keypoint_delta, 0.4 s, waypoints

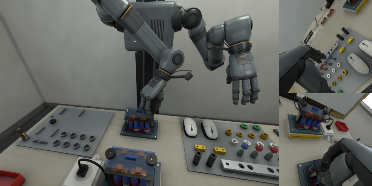R 47 333 406, 0 100 0, -83 0 -55, 20, tips 17 27 123, 25 63 124, 6 63 124, -13 42 57. L 356 245 410, 28 96 10, 21 -16 96, 96, tips 17 13 122, 29 -106 123, 6 -107 125, -18 -107 121. Base. Camera 1190, -1 52 85, 100 2 0

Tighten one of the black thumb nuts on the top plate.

R500500500504499503497499498t501499500i500502500m500502501r500501499 L500500500
